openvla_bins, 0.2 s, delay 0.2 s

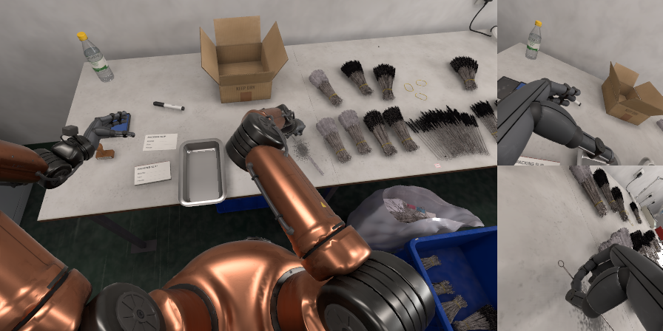R 166 -117 976, -1 49 87, 81 -51 30, 0, tips 15 31 89, 16 42 90, 6 37 55, -8 35 49. L -337 -114 696, 85 -23 48, 50 65 -57, 81, tips 13 10 103, 18 -89 104, 3 -89 105, -11 -90 102. Camera 809, 0 -50 -87

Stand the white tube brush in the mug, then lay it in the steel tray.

111 119 96 137 107 123 0 128 128 128 129 128 128 128 128 128 128 128 128 128 128 128 128 128 128 255 128 128 128 128 128 128 128 128 128 128 128 128
